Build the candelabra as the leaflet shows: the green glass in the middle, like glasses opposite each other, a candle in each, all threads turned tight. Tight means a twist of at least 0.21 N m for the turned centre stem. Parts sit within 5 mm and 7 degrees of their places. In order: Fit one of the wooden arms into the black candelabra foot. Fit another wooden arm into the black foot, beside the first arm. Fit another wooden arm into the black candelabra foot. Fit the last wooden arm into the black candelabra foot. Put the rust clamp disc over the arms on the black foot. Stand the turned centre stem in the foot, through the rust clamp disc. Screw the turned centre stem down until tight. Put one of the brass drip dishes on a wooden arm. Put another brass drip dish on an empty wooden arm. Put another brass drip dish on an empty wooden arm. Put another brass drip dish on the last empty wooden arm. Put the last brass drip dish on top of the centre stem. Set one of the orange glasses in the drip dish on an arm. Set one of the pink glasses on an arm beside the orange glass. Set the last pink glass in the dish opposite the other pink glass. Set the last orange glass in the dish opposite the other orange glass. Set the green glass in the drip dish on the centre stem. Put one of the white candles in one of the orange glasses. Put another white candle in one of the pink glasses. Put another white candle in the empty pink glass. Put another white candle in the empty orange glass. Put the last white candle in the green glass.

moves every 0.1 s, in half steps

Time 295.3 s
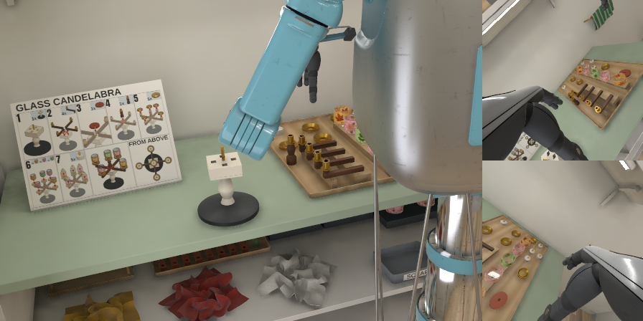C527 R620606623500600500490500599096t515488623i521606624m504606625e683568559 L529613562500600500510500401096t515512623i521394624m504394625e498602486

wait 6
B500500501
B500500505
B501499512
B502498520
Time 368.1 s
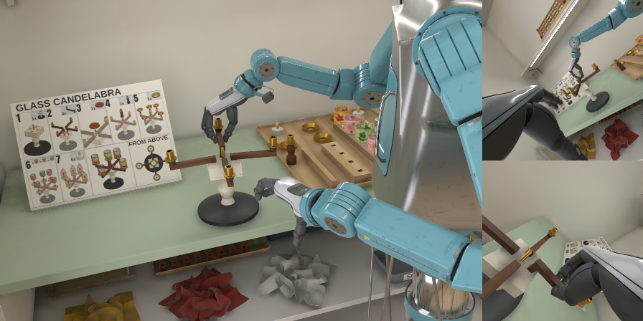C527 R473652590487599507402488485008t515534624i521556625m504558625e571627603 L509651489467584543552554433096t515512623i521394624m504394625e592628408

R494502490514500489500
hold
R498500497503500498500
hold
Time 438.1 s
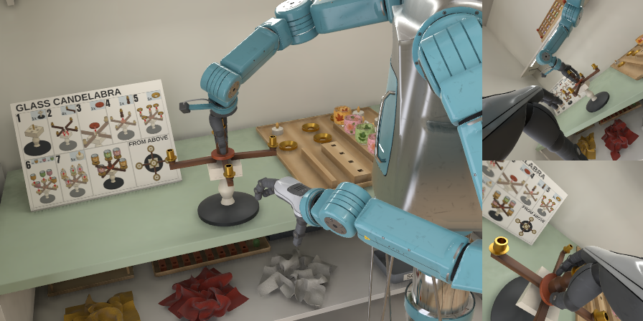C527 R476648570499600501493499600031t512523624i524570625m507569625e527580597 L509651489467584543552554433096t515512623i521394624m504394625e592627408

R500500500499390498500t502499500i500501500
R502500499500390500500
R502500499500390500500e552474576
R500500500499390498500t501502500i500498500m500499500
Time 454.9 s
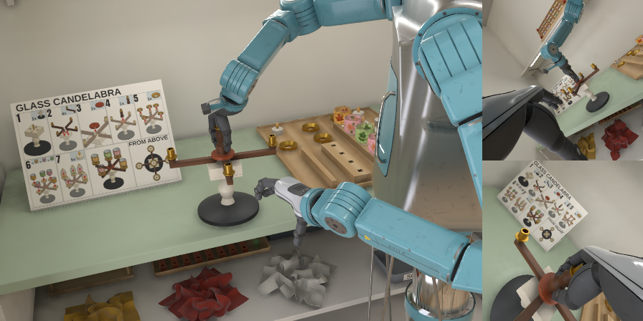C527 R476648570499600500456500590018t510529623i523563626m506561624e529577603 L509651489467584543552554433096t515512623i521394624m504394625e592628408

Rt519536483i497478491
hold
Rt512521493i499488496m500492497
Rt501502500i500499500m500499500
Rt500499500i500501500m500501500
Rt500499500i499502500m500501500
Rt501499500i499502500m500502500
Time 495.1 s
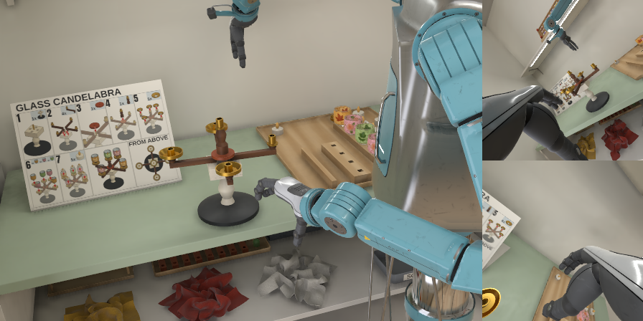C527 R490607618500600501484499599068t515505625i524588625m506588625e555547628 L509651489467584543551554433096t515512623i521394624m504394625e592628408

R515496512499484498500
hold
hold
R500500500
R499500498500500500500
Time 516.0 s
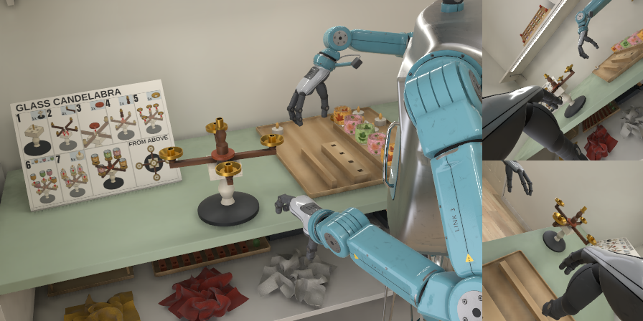C527 R534653621502600499412501452068t516505625i524589626m506588625e623615637 L517671506474584547541554427096t515512623i521394624m504394625e579641406

R500542500e500534504 L500542500e490534495
R500540500e500532504 L500540500e490534495
R500532500e500530507 L500532500e490532492
R500520500e500522507 L500520500e490526492
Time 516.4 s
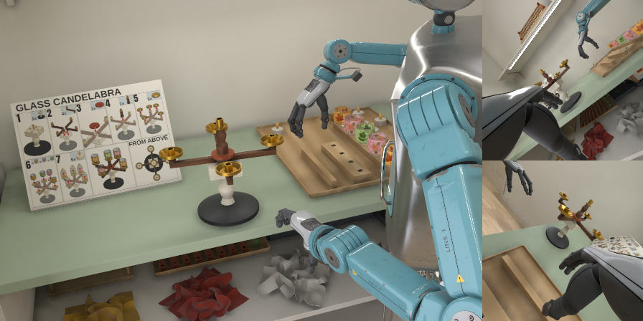C527 R534663621502600499412501452068t516505625i524589626m506588625e624623638 L517680506474584547541554427096t515512623i521394624m504394625e577648404

R500506500 Le494510494
hold
hold
L500502500
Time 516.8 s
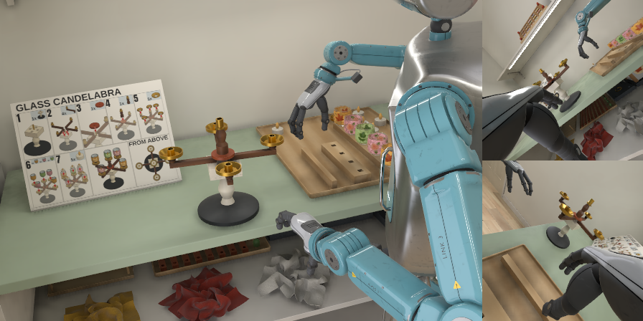C527 R534663621502600499412501452068t516505625i524589626m506588625e624623638 L517681506474584547541554427096t515512623i521394624m504394625e576650404

R500502500
R499498503500502500500t499498500 L496494498
R495492508500510500500t500503500i500498500m500498500 L484478493
R487488517500518500500t500498500i500501500m500499500 L468458487497502499500
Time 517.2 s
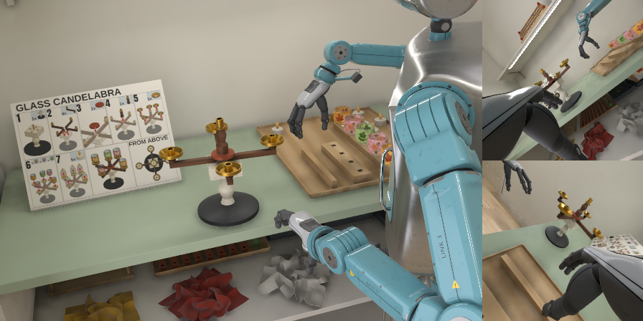C527 R534663622502600499411501454068t515505625i524588626m506588625e624623638 L516679505474584547541554427096t515512623i521394624m504394625e575649403

R478484528500528500500t500502500i500499500m500498500 L450436480497504499500
R472486539502534499500t500505500i499497500m500497500 L438420477497504499500
R473488543502538499500 L435416475496504498500
R475488546501538502500t500499499i500501500m500502500 L435414475496506498500
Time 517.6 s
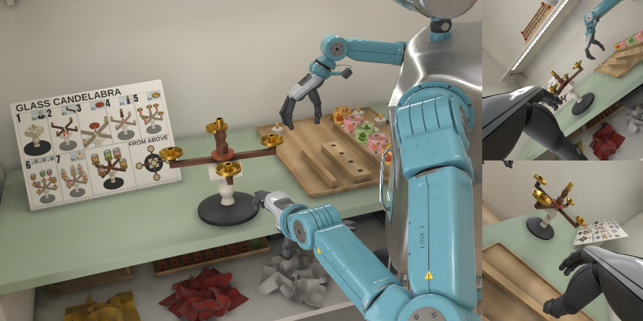C527 R529660629502600499403502477061t516509625i523586626m506585625e621622640 L504663500476586546540551424096t515512623i521394624m504394625e558641396

R476488548501538502500 L435414475
R476490548500538500500 L434414473499504498500
R478492547502538499500 L435414475497506499500e439414482
R480490548503536501500 L435414475497504499500e453434492
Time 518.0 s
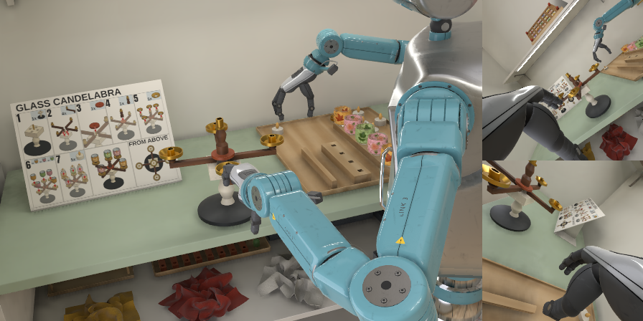C527 R524658639502600498400502502066t515506624i524588626m506587625e618622640 L491646495479587545537550422096t515512623i521394624m504394625e541622391

R484490550501536502500 L436416474499504498500e462460503
R485492552500538500500 L443424477499504498500
R487494551502538499500 L459442483499504498500
R491492553503538501500 L476464492
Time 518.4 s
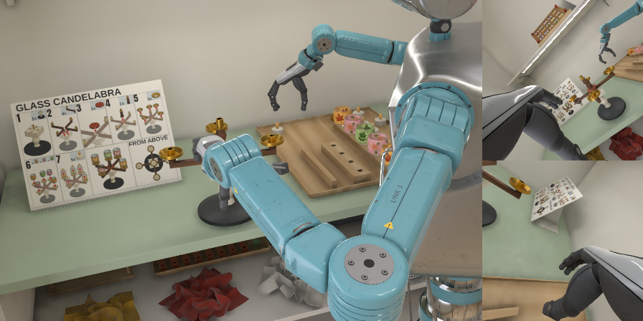C527 R521656650502600498405502530066t515506624i524588626m506587625e613623641 L479629490481588544535548420096t515512623i521394624m504394625e534616392

R495492553501538502500 L489486497
R497494552500538500500 L497498499
R498494553502536499500
R503494554502536499500
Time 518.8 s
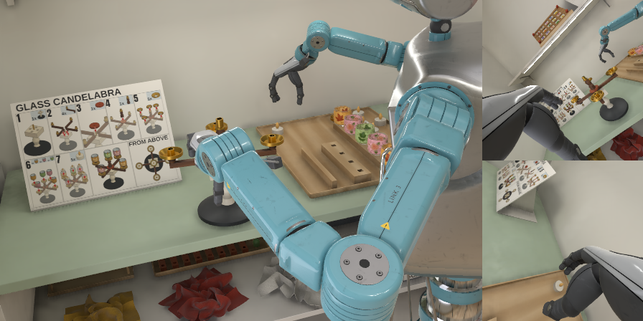C527 R519654663501600499419502558066t515506624i524588626m506587625e609624641 L476626489481588544535548419096t515512623i521394624m504394625e532617393

R507496552502538499500
R511496552503538501500
R514496553503538501500
R517498550500538500500
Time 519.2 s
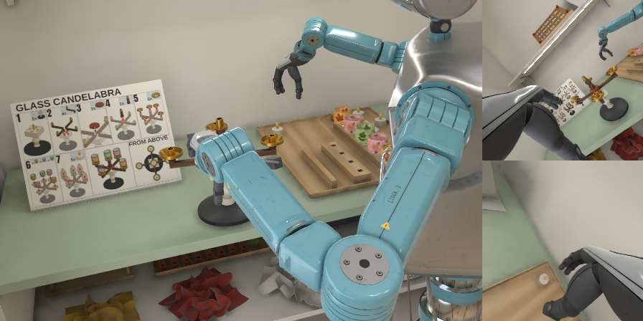C527 R521653673501600499436501577066t515506624i524588626m506587625e605624641 L476626489481588544535548419096t515512623i521394624m504394625e533617393

R521500548500538500500
R524500546502536499500
R527502547502536499500
R530502545503538501500
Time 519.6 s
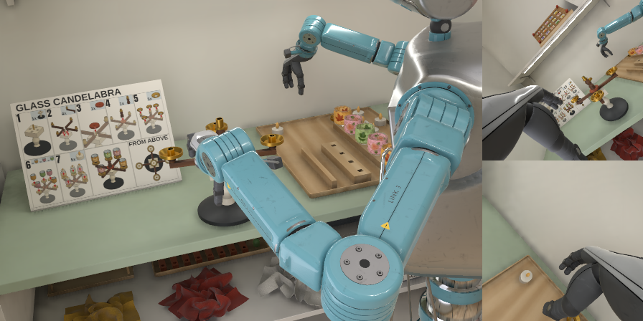C527 R526653683501600499460501592066t515506624i524588626m506587625e603624641 L476626489481588544535548419096t515512623i521394624m504394625e533617393

R534504543503538501500
R536506539500538500500
R538508538500538500500
R538508535502538499500
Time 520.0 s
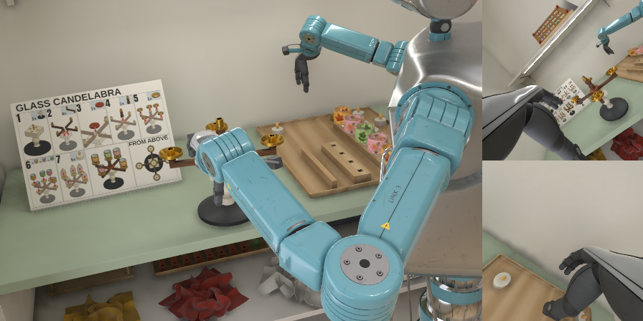C527 R535654693500600499491501600066t515506624i524588626m506587625e602624641 L476626489481588544535548419096t515512623i521394624m504394625e533617393

R542510533502536499500
R542514530500536500500
R543516527500538500500
R542516526502538499500
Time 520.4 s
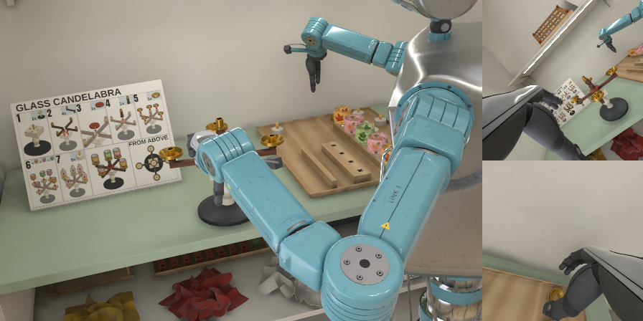C527 R544657700500600499519501598066t515506624i524588626m506587625e602624640 L476626489481588544535548419096t515512623i521394624m504394625e533617393

R542518526502538499500
R543522523500538500500
R543526520500536500500
R541530517500536500500
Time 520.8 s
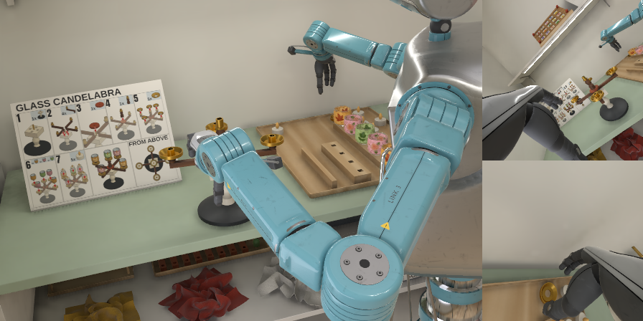C527 R553662705500600499546501589067t515506624i524588626m506587625e600625640 L476626489481588544535548419096t515512623i521394624m504394625e533617393

R540534515502538499500
R534534512502536499500
R527534509500532500500
R520532506500528500500
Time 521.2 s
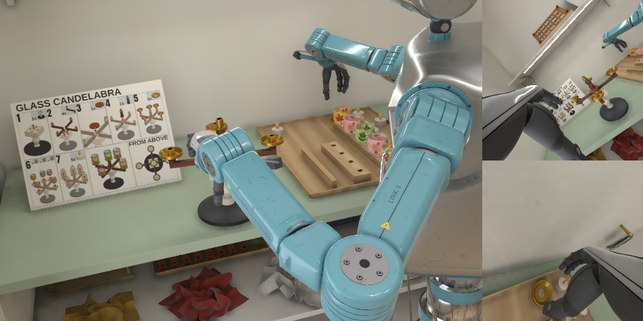C527 R561669708500600500568501573067t515506624i524588626m506587625e597627639 L476626489481588544535548419096t515512623i521394624m504394625e533617393

R515532505502524499500
R511534503502520499500
R508536502500516500500
R506530501
